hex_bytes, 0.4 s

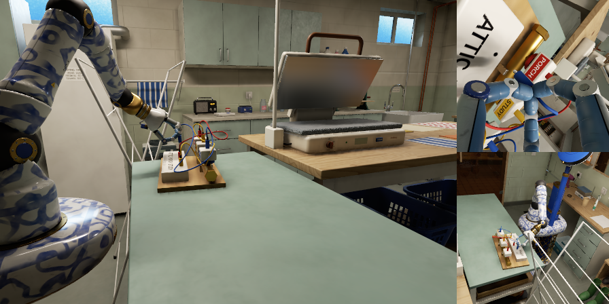R -194 168 1031, 71 59 37, 52 -80 28, 1, tips 0 -9 129, 9 2 132, -8 2 133. Base. Camera 298, 0 23 97, 100 1 0

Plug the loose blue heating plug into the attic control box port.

8097DD819800800800FFF800800800800800800800800800800800800
